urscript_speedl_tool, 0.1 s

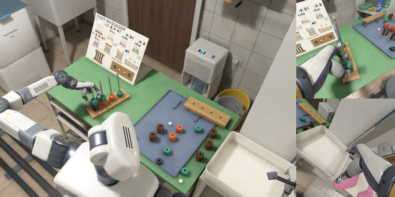R 485 914 371, 0 100 0, 48 0 88, 96, tips 15 -12 123, 21 106 124, 4 106 125, -13 107 122, -28 104 102. L -284 1088 915, 31 90 -31, -71 0 -70, 32, tips 14 -21 124, 24 -68 125, 6 -69 126, -10 -43 56, -22 -42 51. Base. Camera 1186, 0 76 65, 100 0 0

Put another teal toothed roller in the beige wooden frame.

speedl(in_tool([0.000, 0.000, 0.000, 0.00, 0.00, 0.00]), a=5) # right
rq_move(0) # right
set_thumb([0.000, 0.000, 0.000]) # right
set_index([0.000, 0.000, 0.000]) # right
set_middle([0.000, 0.000, 0.000]) # right
set_ring([0.000, 0.000, 0.000]) # right
set_little([0.000, 0.000, 0.000]) # right
speedl(in_tool([-0.024, 0.001, -0.099, 0.00, 0.00, 0.00]), a=5) # left
rq_move(121) # left
set_thumb([0.003, 0.028, 0.000]) # left
set_index([-0.001, -0.049, 0.001]) # left
set_middle([0.000, -0.039, -0.003]) # left
set_ring([0.001, 0.006, 0.021]) # left
set_little([0.001, 0.020, 0.020]) # left
set_base([0.000, 0.000, 0.00])
